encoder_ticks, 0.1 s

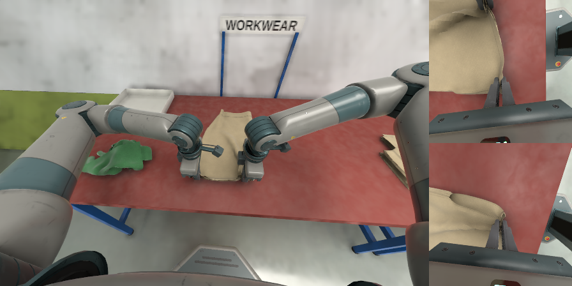R joints 100 27 -108 135 -99 75 18, 425 -87 18, 10 1 -100, -100 -1 -10, 8. L joints 80 31 -86 137 78 -96 15, 419 101 17, 9 0 -100, -100 -1 -9, 8. Torso joints 596. Base. Head 5 47. Camera 132 7 521, 68 6 -73, 8 -100 0
3187,2358,817,3585,924,2907,2250,8,2960,2404,1070,3602,2939,951,2213,8,596,0,0,2048,2103,2582

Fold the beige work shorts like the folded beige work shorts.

3184,2357,814,3577,924,2907,2243,7,2958,2405,1068,3594,2935,953,2206,7,595,0,0,2048,2103,2582
